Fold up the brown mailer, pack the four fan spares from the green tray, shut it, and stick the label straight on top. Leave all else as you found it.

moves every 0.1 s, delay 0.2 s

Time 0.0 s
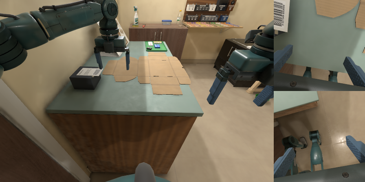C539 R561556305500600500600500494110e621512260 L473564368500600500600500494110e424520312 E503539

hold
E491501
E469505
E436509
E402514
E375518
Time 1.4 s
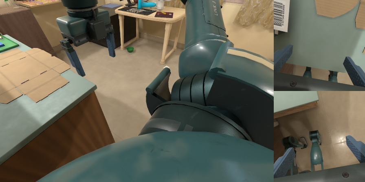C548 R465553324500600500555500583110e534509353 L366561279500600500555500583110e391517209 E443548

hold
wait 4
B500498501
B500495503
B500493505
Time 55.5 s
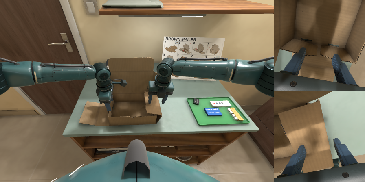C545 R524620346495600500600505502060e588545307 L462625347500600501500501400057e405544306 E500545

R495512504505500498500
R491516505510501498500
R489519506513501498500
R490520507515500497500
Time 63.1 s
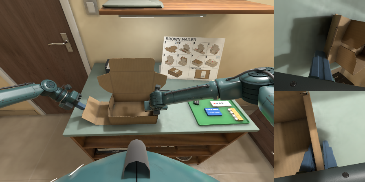C545 R524640351509589544599488503016e582553308 L433631345557582502582443501000e378552282 E500545

L531483501499500515506e514478520
L532485501499500515512e520479525
R501510502502501498497 L532489501499500516500e525480528
L530494501499500517517e532483530
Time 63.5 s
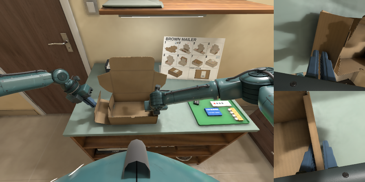C545 R524640351510589544599488503016e582554308 L445623346538592501592462502004e384543291 E500545

L528498501499501517500
L524500501499501515500
L518502501499500512500
L511503501499500508538
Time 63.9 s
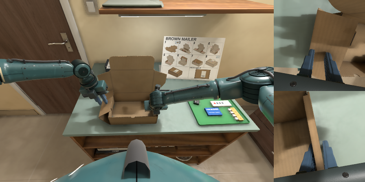C545 R524639351510589544599488503016e582553308 L456618346518598501598482502022e394537299 E500545

L505503501499500504500
hold
hold
hold
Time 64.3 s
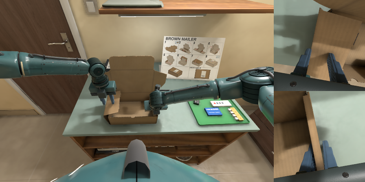C545 R524639351510589544599488503016e582553308 L461619346505600501600495502040e402535305 E500545

R501510502
L501503501500500501500
L503507502503500501500
L505511504506500502500
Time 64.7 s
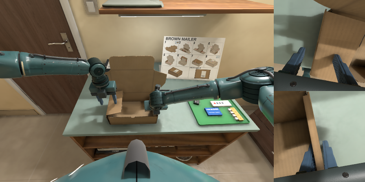C545 R524639351509589544599488503016e582553308 L462619346506600501600494502060e402535305 E500545

L507516506510500503500
L510518507513500503500
L508520508515500503500
L506520508515500503495e512503506
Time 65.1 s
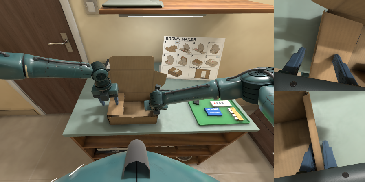C545 R524639351509589544599488503016e582553308 L464622347503600509600497502060e404536306 E500545

L501521508515500505500e512506506
L497520507514500506481e508510505
L493518505511500505500e505510503
L492514505508500504481e502508500
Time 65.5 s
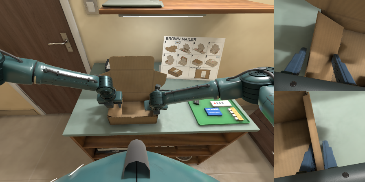C545 R524640351509589544599488503016e582553308 L466630349498595531600502501055e409538308 E500545

Re494507501 L492509504506500505500e501509500
L490506504505500507480e501509500
L490503504503500506500
L492501503501499504490
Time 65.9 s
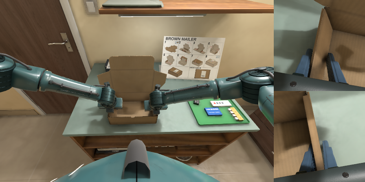C545 R524639351509589544599488503016e582553309 L464635350493590543600508501030e410542309 E500545

L494499502500499504490
L495498502500499503490
L496499502500499503490
L496499502500499503491
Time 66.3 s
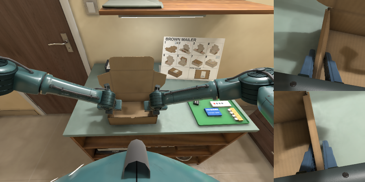C545 R524640351509589544599488503016e581554308 L462636350489588546599512501020e410544308 E500545

L496500503500499503491
L496500503500500503492
L497500502500500503492
L497500502500499503492
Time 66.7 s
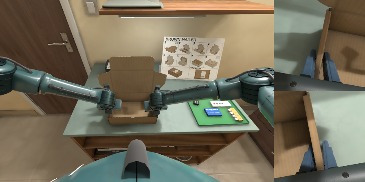C545 R524640351509589544599489503016e582554308 L462636350490588546599511501016e409544308 E500545

L497500502499499503492
L498500502500499504493
L498501502500499504493
L498501502500499503493
